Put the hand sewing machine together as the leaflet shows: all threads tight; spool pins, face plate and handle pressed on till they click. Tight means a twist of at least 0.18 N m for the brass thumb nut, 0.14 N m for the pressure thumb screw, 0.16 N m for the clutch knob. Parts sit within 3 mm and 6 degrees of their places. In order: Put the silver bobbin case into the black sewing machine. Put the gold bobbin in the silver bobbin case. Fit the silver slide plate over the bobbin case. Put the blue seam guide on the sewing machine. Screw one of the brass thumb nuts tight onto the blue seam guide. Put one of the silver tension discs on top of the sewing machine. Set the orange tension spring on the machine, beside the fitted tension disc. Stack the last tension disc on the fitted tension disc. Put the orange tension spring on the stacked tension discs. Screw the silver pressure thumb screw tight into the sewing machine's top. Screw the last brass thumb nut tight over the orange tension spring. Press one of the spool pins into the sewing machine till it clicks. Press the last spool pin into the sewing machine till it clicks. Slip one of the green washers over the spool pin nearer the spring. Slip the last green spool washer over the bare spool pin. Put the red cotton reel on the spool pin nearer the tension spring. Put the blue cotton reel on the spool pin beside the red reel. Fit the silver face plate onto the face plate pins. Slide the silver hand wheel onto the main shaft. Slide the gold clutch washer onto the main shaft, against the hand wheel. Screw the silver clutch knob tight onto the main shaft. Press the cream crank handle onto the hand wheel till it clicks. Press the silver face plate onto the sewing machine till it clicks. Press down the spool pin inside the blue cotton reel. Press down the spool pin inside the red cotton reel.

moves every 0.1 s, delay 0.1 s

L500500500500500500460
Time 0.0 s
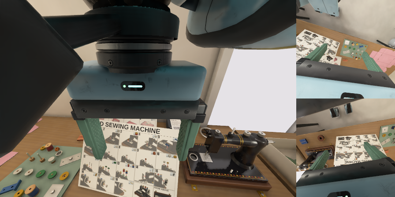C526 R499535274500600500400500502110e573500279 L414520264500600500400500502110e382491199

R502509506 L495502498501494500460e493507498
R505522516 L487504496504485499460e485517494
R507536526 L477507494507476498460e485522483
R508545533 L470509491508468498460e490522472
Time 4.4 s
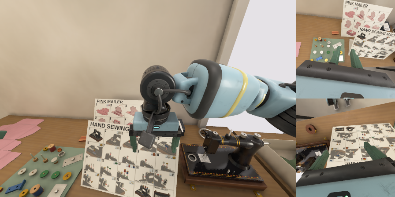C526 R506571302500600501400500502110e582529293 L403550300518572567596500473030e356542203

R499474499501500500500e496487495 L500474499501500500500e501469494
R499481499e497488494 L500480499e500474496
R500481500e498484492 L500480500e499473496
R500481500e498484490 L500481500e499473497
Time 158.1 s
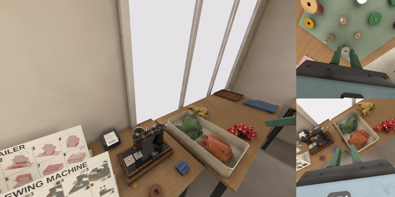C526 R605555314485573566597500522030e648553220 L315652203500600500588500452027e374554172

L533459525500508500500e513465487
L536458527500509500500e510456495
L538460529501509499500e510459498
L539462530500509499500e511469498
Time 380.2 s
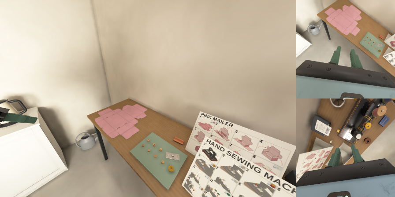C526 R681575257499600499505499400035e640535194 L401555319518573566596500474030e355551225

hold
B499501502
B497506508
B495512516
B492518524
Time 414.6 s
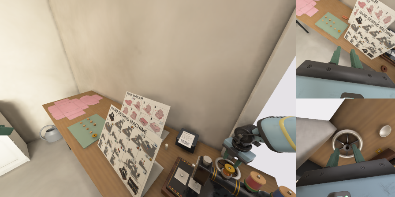C526 R611640329501600500535500406041e621533274 L401552303518573566597500474030e359533200

R500516500
R501510500 L500500500
R500504500
R500501500
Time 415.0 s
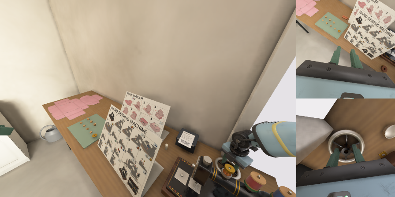C526 R611646328500600499534499406041e620536275 L401552303518573566597500474030e359533200

hold
hold
R500500500500500500478
hold
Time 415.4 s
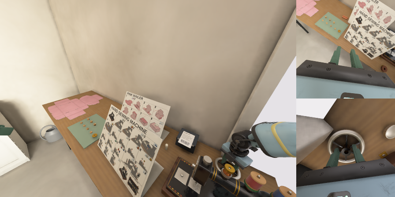C526 R611646328500600500534500406031e620536276 L401552303518573566597500474030e359533200

hold
hold
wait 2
R499491498501498502500
R499481496503495504500
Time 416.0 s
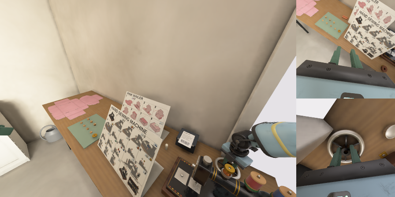C526 R611645328499600500535500407027e621535274 L401552303518573566597500474030e359533200

R498473489508491508500e529489465
R497470480511487512500
R499470473514484514500
R500472472515484514500
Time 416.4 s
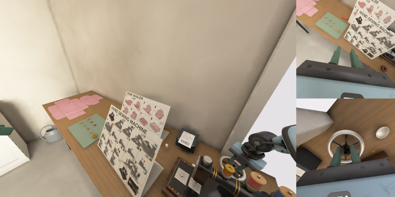C526 R611633320482597514551522417027e636533253 L401552303518573566597500474030e359533200

R500478476513487511500
R502483482511490507500
R503485484509492506500
R501485485508492506500
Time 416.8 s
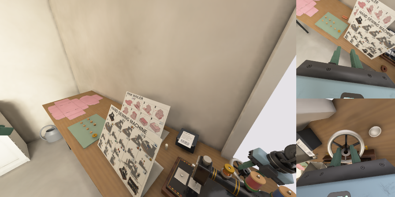C526 R611626312468591526559541430027e645542232 L401552303518573566597500474030e359533200

R501485484510492507500e499569451
R504483480512492507500e491563452
R509481476512492507500e487547455
R511478474515491507500e483539459
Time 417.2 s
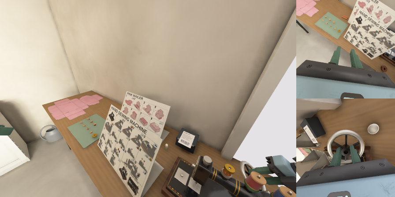C526 R614618302454581537562559448027e644574205 L401552303518573566597500474030e359533200

R514474468519489508500
R516472463522488509500
R516472461524488509500
R514475461526489509500
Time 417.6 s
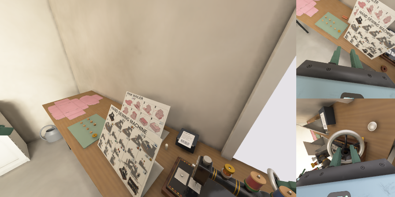C526 R620606287438561550561577481027e632591188 L401552303518573566597500474030e359533200

R509478461526491508500
R502483461526492508500
R489489463527493508500
R478495469527495507500
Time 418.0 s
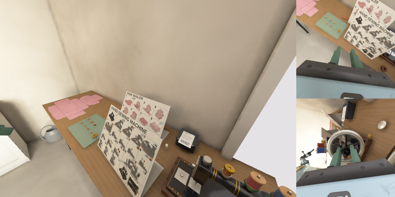C526 R622600271427535559553583516027e620601180 L401552303518573566597500474030e359533200

R470499478527496506500
R470500487524497506500
R477500495518498505500
R485500499511499503500
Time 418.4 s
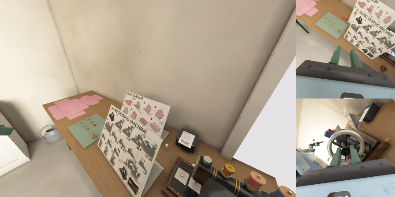C526 R609600263423504563545573551027e597617176 L401552303518573566597500474030e359533200

R493499500505500502500
R497499499502500501500
hold
R500499500
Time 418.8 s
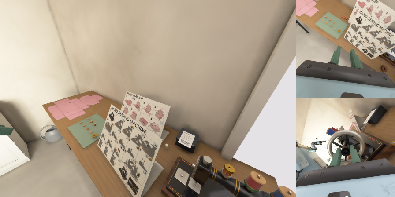C526 R607601263422500563544571554027e595619177 L401552303518573566597500474030e359533200

hold
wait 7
R496497502501499501500
R493496504501499500500
R495497503501499500500
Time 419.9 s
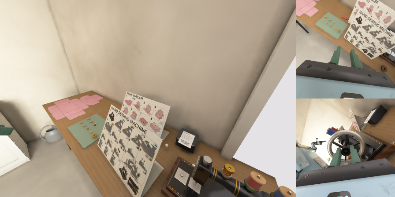C526 R606600263422499562543571555027e595619177 L401552303518573566597500474030e359533200

R498498501
hold
hold
R499499500
hold
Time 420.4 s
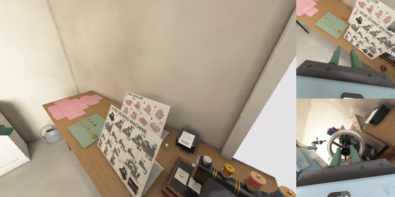C526 R605600264422499562543571556027e595619177 L401552303518573566597500474030e359533200

hold
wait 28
Re510488488
Re517477478
R500499499500500500500e519474478
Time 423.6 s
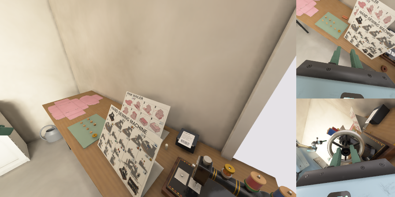C526 R605599264421499562543571556027e598614172 L401552303518573566597500474030e359533200

Re519473481
Re518473483
Re518472485
R501500499e519471488
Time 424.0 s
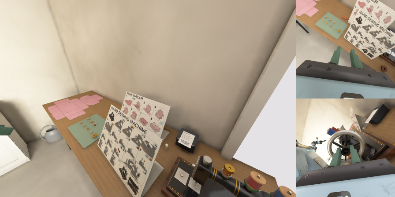C526 R605599264421499562543571556027e607602165 L401552303518573566597500474030e359533200

Re515476491
hold
hold
R498499501500500500500
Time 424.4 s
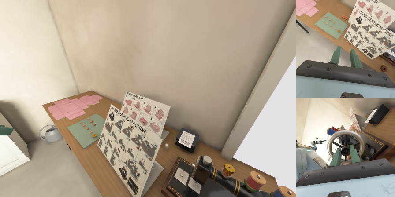C526 R605600264421499562543571556027e611596163 L401552303518573566597500474030e359533200

R498499501
R497498502
R495498503
R489499508
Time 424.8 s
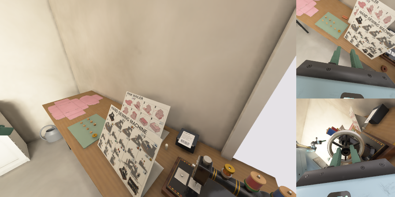C526 R604599265421500562544571556027e611596163 L401552303518573566597500474030e359533200

R484499512
R483499513
R484499512
R490499507
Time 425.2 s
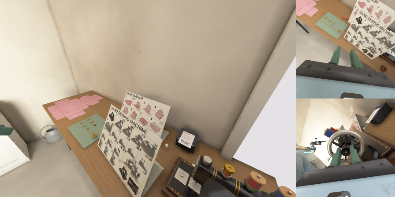C526 R598599270421500562544571556027e611598165 L401552303518573566597500474030e359533200

hold
R498499501
hold
hold
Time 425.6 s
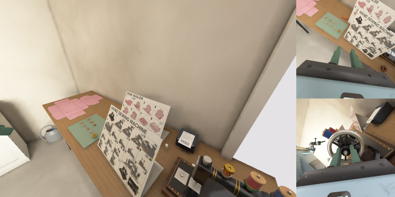C526 R596599270421500562544571556027e611598165 L401552303518573566597500474030e359533200

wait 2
R500500499500500500510
R500500499500500500506
hold
R500500500
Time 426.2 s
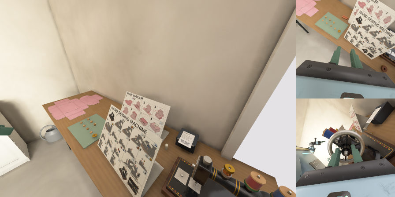C526 R597599270421500562544571556033e611598165 L401552303518573566597500474030e359533200

R503500498
R510500492
R517499489
R520495491500500498500
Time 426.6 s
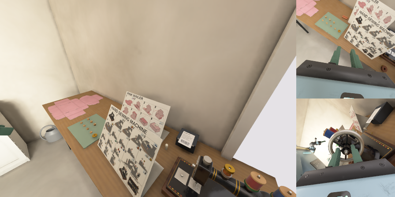C526 R599599268421500562544571556033e611597164 L401552303518573566597500474030e359533200

R519487500500499495500
R516475516501499491500
R510466530501499488500
R501463539501499485500
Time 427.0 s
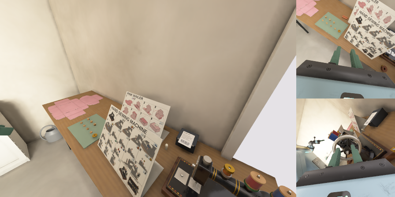C526 R607591271421507561550566557033e620592169 L401552303518573566597500474030e359533200

R489465543502499483500
R477472544502498482500
R468479543501497481500e535465539
R460486540501496480500e532460544
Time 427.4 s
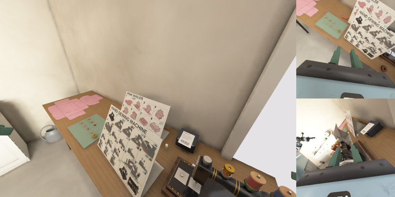C526 R602579288423524559562552559033e633583181 L401552303518573566597500474030e359533200

R455493536501495479500e527458549
R452497534501494478500e523453555
R451500532501493477500
R450502530500491476500
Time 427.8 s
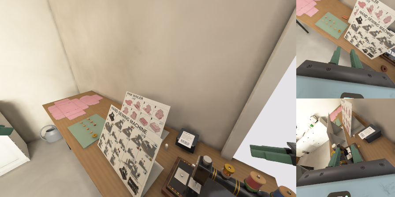C526 R581574306432550553570526566033e647558210 L401552303517573566597500474030e359533200

R450502529499489476500
R452503528498489476500e483447580
R453503528498488477500e471452578
R452503527498486478500
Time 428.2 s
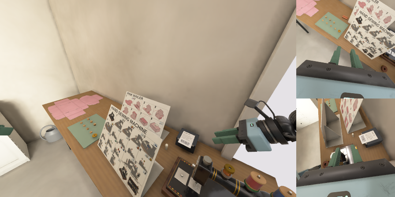C526 R559575319447574541564503577033e640535245 L401552303517573566597500474030e359533200

R457503525497487479500
R466503520497490484500
R477502513498492490500
R490501506499496495500
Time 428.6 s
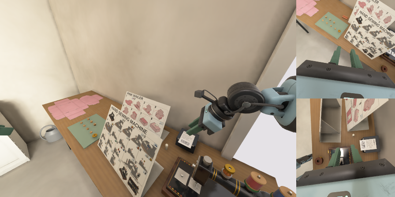C526 R542577329463588529548491587033e623522267 L401553303518573566597500474030e359533200

hold
hold
hold
R500498500e500496498 L500498500
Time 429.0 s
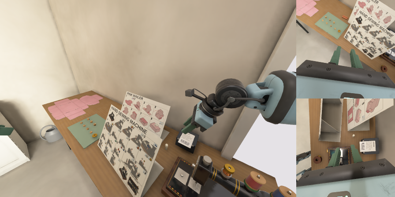C526 R541577330464589528546491588033e622522268 L401552303518573566597500474030e359533200

R500489499501500500500e493472491 L500490499501500500500e503485494
R500478499502500500500e486449485 L500480498502500500500e504472491
R500470499502500500500e482442482 L499474496e501468492
R500471499501500500500e480446483 L500473498501500500500e499470497
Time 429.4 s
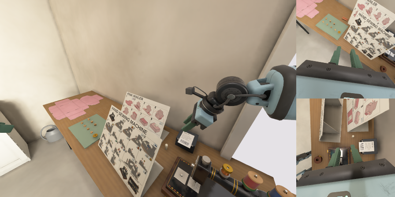C526 R541575333464589530546489588033e617508266 L401550306518572568597501474030e360528200

R501479500e480456487 L500479501e497476501
R501489502e481466491 L500487502499500500500e495482505
R501498503498500500500e482477497 L500496503498500500500e495487507
R500506502e488490502 L500504504497500500500e497494507
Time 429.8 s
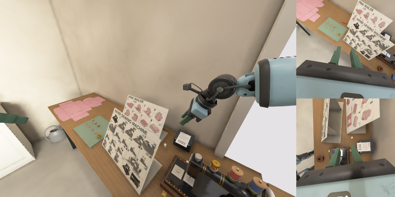C526 R541576344464588530546489588033e608503272 L401552317518572567597501474030e358530212

hold
hold
hold
hold
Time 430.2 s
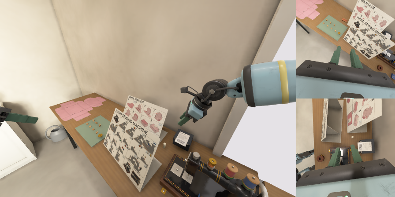C526 R541580345464589528546491588033e607504274 L401555319518574565597500474030e358531215

L500500499 B500501501
B501506504
B503512508
R498499500 B504517512
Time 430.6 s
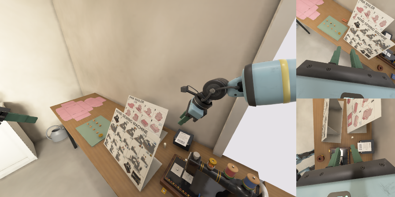C526 R541580345464589528546490588033e605504275 L401555319517573566597500474030e357531214

B504523515
B505527518
B506530520
B507533522
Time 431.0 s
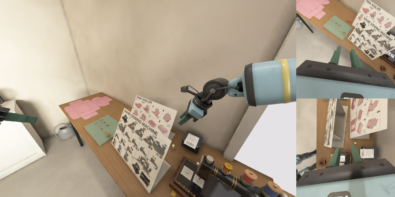C526 R541579345464589528546490588033e605504276 L401555319517573566597500474030e356531214

B507534523
B507534523
B506534523
B506532521
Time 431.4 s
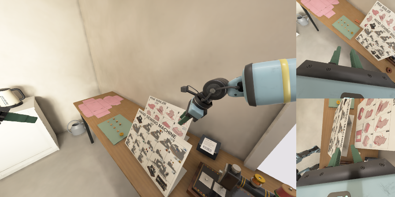C526 R541579345464589528546490588033e605504275 L401555319518573566597500474030e357531214

B506529520
B505525517
B504521514
B503515510
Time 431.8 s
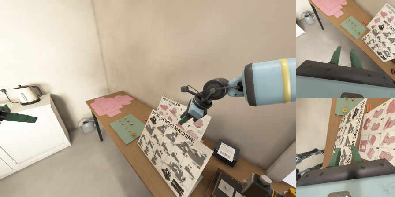C526 R541579345464589528546490588033e607504275 L401555319518573566597500474030e358531214

B502509506
B501504503
B505505506
B514511515
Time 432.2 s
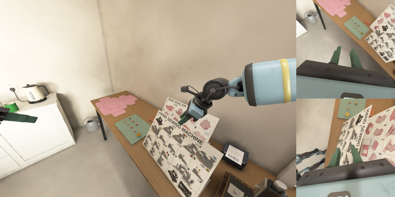C526 R541579345464589528546490588033e608504274 L401555319518573566597500474030e359531215

B524519525
B532527532
B537531537
B538533539
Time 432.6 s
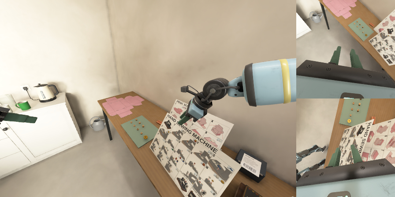C526 R541579345464589528546490588033e605504278 L401555319517573566597500474030e356531215

B536531538
B532527534
B526521527
B517514518
